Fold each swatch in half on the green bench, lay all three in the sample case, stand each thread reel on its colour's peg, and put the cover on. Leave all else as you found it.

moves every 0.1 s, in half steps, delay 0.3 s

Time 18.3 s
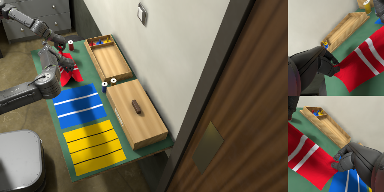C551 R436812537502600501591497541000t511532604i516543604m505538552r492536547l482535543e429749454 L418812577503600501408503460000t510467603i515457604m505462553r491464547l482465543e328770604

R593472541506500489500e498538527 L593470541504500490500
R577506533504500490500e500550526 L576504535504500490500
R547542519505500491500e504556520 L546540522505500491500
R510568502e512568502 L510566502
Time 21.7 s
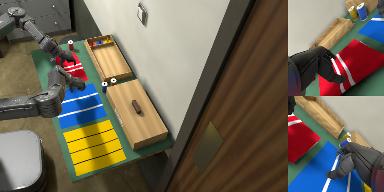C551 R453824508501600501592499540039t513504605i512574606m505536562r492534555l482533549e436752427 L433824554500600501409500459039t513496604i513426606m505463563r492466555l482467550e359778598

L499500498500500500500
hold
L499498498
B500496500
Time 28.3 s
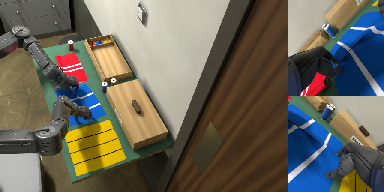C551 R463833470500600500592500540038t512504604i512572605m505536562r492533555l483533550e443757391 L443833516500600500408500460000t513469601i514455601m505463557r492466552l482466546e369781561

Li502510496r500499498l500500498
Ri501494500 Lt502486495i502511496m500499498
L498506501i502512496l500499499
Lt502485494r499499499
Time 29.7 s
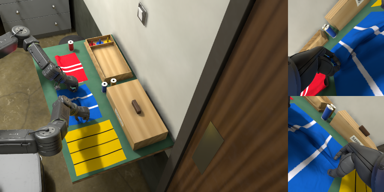C551 R462833470500600500592500540013t513517604i514549602m505536559r492533553l482533548e443757391 L442833515501600500408500460000t508464601i514457603m505462553r491464547l482465543e369781561

Rt501511497i501493498r500500498l500500498
Rt501512496i501492497m500500497r500500498l500500498
Rt501513496i501490496 Li502513493
R500498500t501512496i501491497m500501498r499501498l500501498 L499498503t506487495i502512495
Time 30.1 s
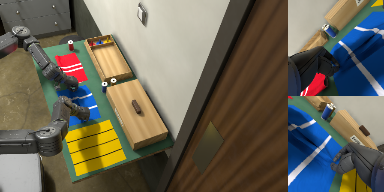C551 R463833470500600500592500540000t514530602i515544602m506536556r492533551l483533546e443757391 L443833516500600500408500460000t508465602i515458603m505462553r491464547l482465543e369781561

R500490500t500511497i500492498 L500490500t505489496i501511495
R500482500 L500482500t505490496i500510496e505478502
R499476498i501492497m500501500r500501499l500501499 L499474498i501509496e507474501
R497472497 L497470499t506490497e505472502
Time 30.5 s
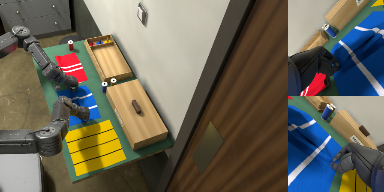C551 R463833470500600500592500540000t514530602i515543602m506536553r492533549l482534544e443757391 L442833516500600500408500460000t509464602i516458603m505462553r491464547l482465543e368781562

R497470497t501510497r500501500 L497470497e503474503
R497476497r500501500 L497476499i501508496e504480500
R499486498
Rr500501499
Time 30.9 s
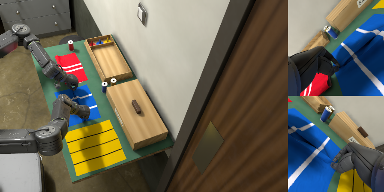C551 R463829470500600500592500540000t513531603i514543603m506538553r492535547l482535543e443754390 L443829516500600500408500460000t508464602i515458604m505462553r491464547l482465543e369777562

Ri502492497
L499498498
Lt506492497
Ri500491497
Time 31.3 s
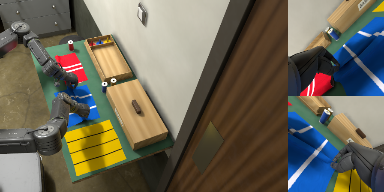C551 R463827470500600500592500540000t513531603i514544603m506538553r492536547l482535543e443753390 L443827516500600500408500460000t508464602i515457604m505462553r491464547l482465543e369775562

R499496498 L499494498
R503476501 L504474500e508476499
R507448501501500497500t501511496i502491496 L509448501501500497500e511448500
R512414503503500497500e495478493 L515414505e509422501
R519390505502500495500e486444488 L518390507502500495500e506404498
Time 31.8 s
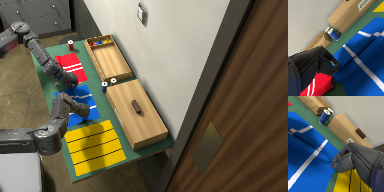C551 R463826470500600500592500540000t513531603i514543604m506538553r492536547l482535543e442753390 L443826516500600500408500460000t508464602i515458604m505462553r491464547l482465543e369774562

R531380511504500494500 L531380513504500494500e507396491
R545384518503500492500 L545384518505500491500i501508497e510398483
R565404529505500491500 L564404527505500491500e517416478
R580430535504500490500 L580428535504500490500e525446476
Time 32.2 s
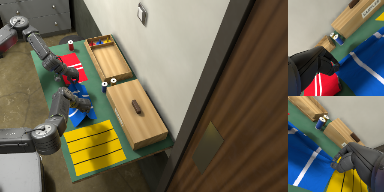C551 R465814471502600501592498540000t513531603i515543604m506538553r492536547l482535543e441748388 L445814517502600501408502460000t508464602i515458604m505462553r491464547l482465543e370764562

R591460540506500489500 L592456542504500490500
R591486540506500489500 L589484540506500489500t506491497
R564524527504500490500 L562522528505500491500
R529556512 L529554512503500492500
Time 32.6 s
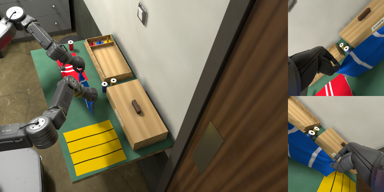C551 R477796476507600503591492540000t513531603i515543604m506538553r492536547l482535543e439741392 L458796522507600503409508460000t507464602i514458604m505462553r491464547l482465543e374748558

R491576495502500495500 L491576495
R464580483 L467580484
R448576474503500497500 L448578474501500497500e489530511
R437574470 L437574470501500497500
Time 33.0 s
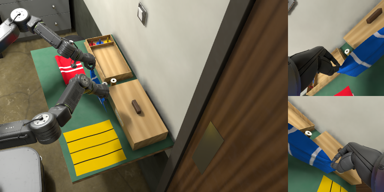C551 R488799481512599505591487540000t513531603i515543604m506538553r492536547l482535543e440744397 L468799527511599505409513460000t507464602i514458604m505462553r491464547l482465543e377750557

R434570467501500497500 L431570466501500497500
R429570467501500497500 L429568467501500497500
R429568465 L429568465
R429566467 L429566467501500497500
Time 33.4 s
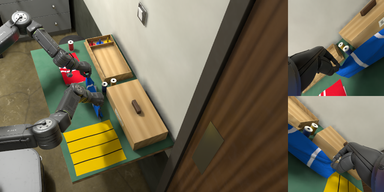C551 R479814477514599506591485540000t513531603i515543604m506538553r492536547l482535543e442751392 L459814523514599506410515460000t507464602i514458604m505462553r491464547l482465543e375757560

R437558470502500499500 L437558468e495528504
R449548476 L448548474
R467530484 L467528484
L483514492
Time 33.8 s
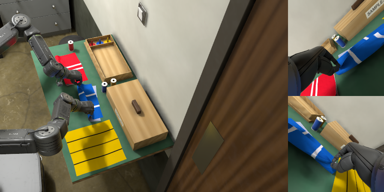C551 R467826472515599507590483539000t513531603i515543604m506538553r492536547l482535543e443757389 L447826518516599507410517460000t507464602i514458604m505462553r491464547l482465543e372764561

hold
hold
R497498499
hold
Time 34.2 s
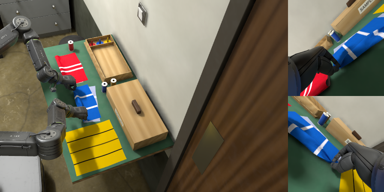C551 R462831470516598508590483539000t513531603i515543604m506538553r492536547l482535543e443759388 L442830515516599507410517460000t507464602i514458604m505462553r491464547l482465543e372765562

Rt500509497i500493497r500500501l500500501 Lt506493498i501506497m500500501l500500501
Rt500501500i499502500m500499504l500500502 Lt506502501i500498500m500502503r500500501l500500502
R497488497498500501500t500493501i498511501m500499507r500499504l501498506 L497488497499500503500t505512502i498488501m500500505r500502506l501502505
R497474497496500506500t500490501i499515501m500499508r500499505l500498504 L494474496499500507500t505515502i498484501m500501505r500502507l501502506
R493462499492500512500t500490501i499513501r500499504 L493462494495500513500m500500504
R490456502491500519500l500500501 L496456491493500518500m500500502r500500504l500501503
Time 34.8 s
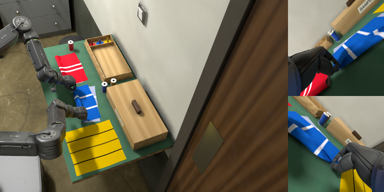C551 R462831470515599507590483539000t513531603i514544604m506537555r492536548l482535544e443759388 L442831515515599506410517460000t509465603i514457604m505463555r491464548l482465544e372765562

R490462507489500520500m500500501r500500502l500500501 L499462487492502521500m500500502r500500502
R489474511491500519500 L502474484493502518500m500500502
R493486509r500500502l500500501 L503488486495500513500
R494494507497500508500r500500502l501500501 Lm500500502
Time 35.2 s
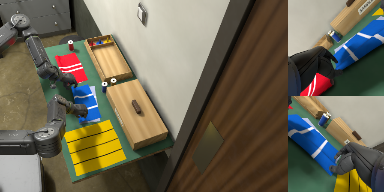C551 R461825470508600503591492540014t513521604i513558605m506537561r492534552l482533548e443755388 L441825514508600503409508460013t512479604i512442605m505463559r491466555l482467550e372762562

L500498496
Rl500500501
Ri500499500r500499501l500500501 L499498498
hold
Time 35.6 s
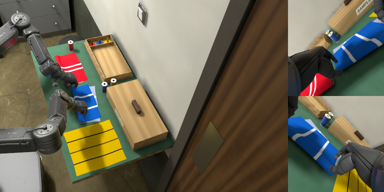C551 R459822471500600499592500540015t513520605i513559605m506537562r492534555l482533549e442752391 L441823512500600500408500460014t513479604i512441605m506464562r491466556l482468550e373759561

R502500499t500503500i500498500 L502498499t500497500i500501500
R515502505502502499500i500499500 L510500504500504500500i500503500
R532504515502506499500t500507499i500494499m500500499r500500499l500500499 L524504511500508500500
R554506525502510499500t499500500i500499500m500500501r499500500l500499500 L544510521500512500500t500501500i500500501e507500497
R569510534500512500500t500505499i500496499m499500500r500500499l501500500e500514546 L554516525499514498500t501495499i501504499r500500499l500500499e514502492
R569522534502512499500t500499500i500500501m500500501r500501500l500500501 L551526524499512498500t500499500i500501500r501500500l501500500
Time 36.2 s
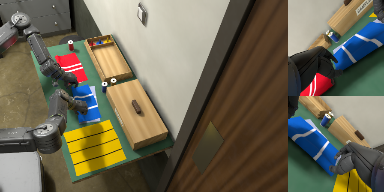C551 R460823472500600499592500540012t513522605i513557605m506537562r492533556l482533550e442752391 L442823513500600501408500460012t513477604i512442605m506464562r491466556l482468550e374759561

R557536528502510499500t500502500i500498500 L538534519499510498500t500498499i500503499r501500500
R535542516t501507498i501494498m500500498r500500498l500500499 L521538508t500495499i501506499m500500499r500500499l500499499
R518540506501504497500t500499500i500501500m499500500r500499500l501500500 L510534502t500501500i500499500m500500501r499500500l500499500
R504526500m500500501r500500501 L502522499t500496499i500503499m500500499r499500499
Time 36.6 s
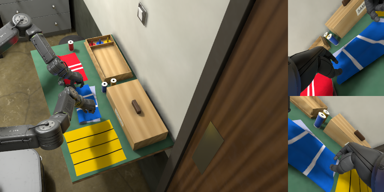C551 R471825477500600500594501534007t513526604i513554605m505536562r492534555l482533550e442754397 L450825517500600500406500467007t513475604i513445605m506464562r492466555l482468550e375760560

Rr500500501l500500501 L499510498t499504501i499497501m500500501r500500501l500500501
Rt500497501 Lt500498500i500502500
Lt501494499i501506499m500500498r500500498l500500498
Lt500502501i500499501m499500500r500500501l500501500
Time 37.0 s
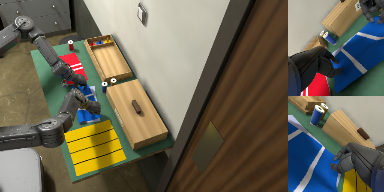C551 R476832479500600500595500531007t513526604i513554605m505536562r492534555l483533550e443760401 L453832518500600500405500470004t513473603i513447604m506464562r491466555l482467550e377763559

Lm500500501r500500501
Lr500500501l500500501
hold
R499502498 L497502499
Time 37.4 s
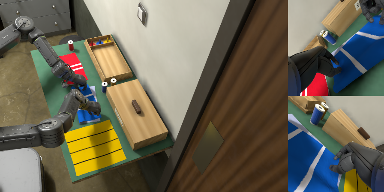C551 R476832479500600500595499531009t513524605i513555605m506536563r492534555l482533550e443760401 L453832518500600500405500470003t513472604i513449605m505464561r492466555l482467549e377763559

L497504499
hold
R499502498 L499504498
R500502496 L508504499t500501500
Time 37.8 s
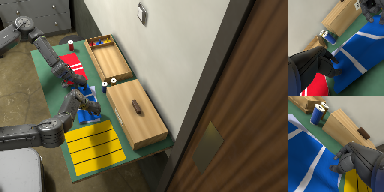C551 R476832479501600500595499531009t513524605i513555605m506536563r492534555l482533550e443760401 L453832518501600500405500470008t513475605i513445606m506464563r492466555l482467550e377763559

R504502494 L514502498i499500500
R505500491i499500500 L520502496i499499499
R507500491t499500500 L523502497
R506500489 L524500496t501498499
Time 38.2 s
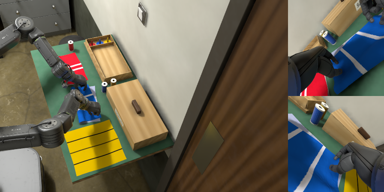C551 R475832479501600500595499531009t513524605i513555605m506537563r492534555l482533550e443760401 L454832518501600500405500470009t512477605i513446606m506464563r492466555l482467550e377763559

R506500489t498501500 L523500497t502496499i500499500
R507500491 L523500497t502495499
R507500491 L522500495t502493499i501502500m500500499
R505500491t497501499 L522500495t502489497i501507498m500500498r500500498l501500498
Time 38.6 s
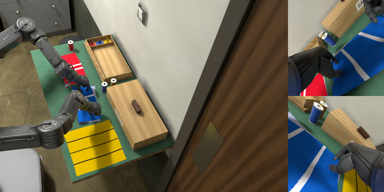C551 R477832477500600500595499531009t514524605i513555605m506536563r492534555l482533550e443760400 L458832518500600500405500470011t511478604i513445605m506464563r492466555l482467550e380764557

R504500490 L522498495t502486496i502511497m500500497
R504500490 L523498497m500500497r500500497
R504500490 L521498498m500500497l501500498
Rt500499500 Lt500498500i500501500m500500497r500500498
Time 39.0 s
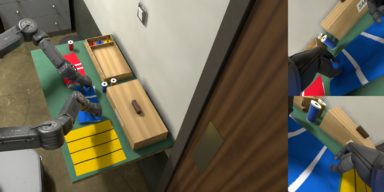C551 R478832476500600500595500531008t512525604i513555605m506536563r492534555l482533550e443760399 L462833517500600500405500470000t513469602i514451603m506464561r492466554l482467548e383764555

Rt500499501 L506500498t499501501i499499501r500500498l500500498
Rt501499501 Lt499502501i499498501m500500497r500500498l500500498
Li499498501r500499498
Lt500503501i500498501m500499500r500499499l500499500
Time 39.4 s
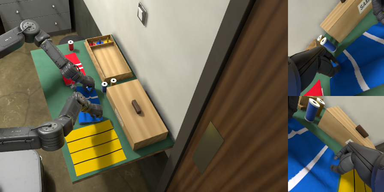C551 R479832475501600500595499531008t511525604i513554605m506536563r492534555l482533550e443760398 L465832517500600500405500470000t513466602i514453603m506464557r492466552l483467546e385764554

Rt501498500 Lt500503501i500497501m500500502r500499501
Lr500500502l500500502
Lt500502501i499497501m500500503r500500502
Rt501498501 Lr500500502l500501502
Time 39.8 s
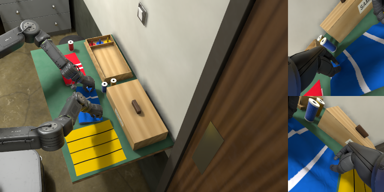C551 R479832475500600500595499531008t512525604i513555605m506536563r492534555l482533550e443760398 L465832517500600500405500470000t513469603i514451604m506463557r492466551l482466546e385764554

Rt501498501 Lm499500502
Lr500500502l500500502
Lm500500501
Lm500500501
R497498499t501496500i500502500 L499498498m500500501
R497482499t501489500i500507500 L499484498t500505501i500495501m500500501
R498462496t501481500i500512500 L498464496t500516501i499485501m500500501r500500501
R505452472500498500500t500481499i500516500 L500452474t500523500i500479500m500500502l500500501
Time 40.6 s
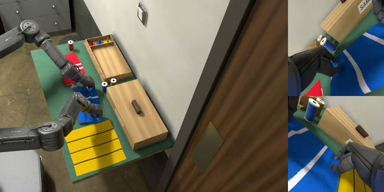C551 R479832475500600500595499531008t512525605i513555605m506536563r492534555l482533550e443760398 L465832517500600500405500470001t513470604i513450605m505463560r492466554l482467549e385764554

R511452439t500488500i500514500 L504450444500498500500t500521500i500481500
R518468403500496500500 L510464411500496500500m500500501e548482460
R523482380500496500500 L512480386501494502500e566490441
R527496369500494500500 L514492375500494500500e575496427
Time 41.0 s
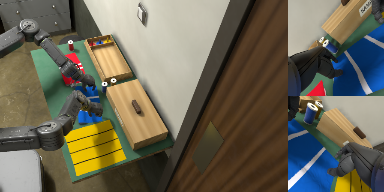C551 R479827473501600500595499531034t513506604i513569605m506537563r492534555l482533550e443755393 L465827515501600500405500469026t513487605i513433606m505464562r492466555l482467550e386762553

R528498366500494500500 L512498371500494500500e573498421
R525500365499494503500 L512500371500494500500e572482409
R524498366499494503500 L512498371500494500500e571464392
R524498368498494501500 L512498371500494500500e564466386
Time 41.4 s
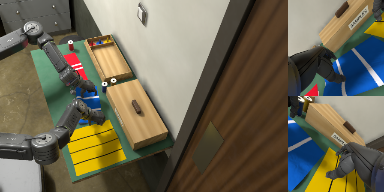C551 R482824456501600500594499533040t513503605i513575605m506537563r492534555l482533550e441753378 L467824499500600500406500467039t513496605i513426606m505464563r492466555l482467550e394760545

R524500368500494500500 L511498373500494500500e554482388
R524502372 L511500378500494500500e545498392
R523504381500496500500 L511504387e535494394
R517512406 L508512412499496498500e525498411
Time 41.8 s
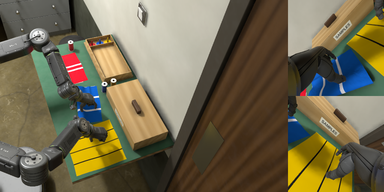C551 R487824429500600500593500538040t513503605i513575605m506537563r492534555l482533550e433754354 L469824474500600500407500463039t513496605i513426606m505464563r492466555l482467550e408755523

R510522437e479526466 L504522442
R506522467498498501500e490526482 L501520471
hold
hold
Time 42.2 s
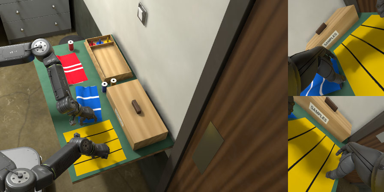C551 R491825410500600501592500540040t513503605i513575605m506537563r492534555l482533550e426756343 L471825455500600500408500460039t513496605i513426606m505464563r492466555l482467550e413755507

hold
hold
hold
hold
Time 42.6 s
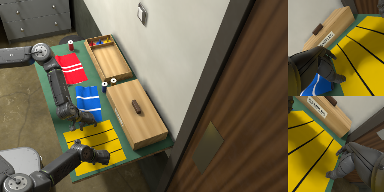C551 R492828407500600500591500540040t513503605i513575605m506537563r492534555l482533550e425759342 L471827453500600500408500460039t513496605i513426606m505464563r492466555l482467550e414756505

R495498504 L497500503
L496500506
hold
L497498503
hold
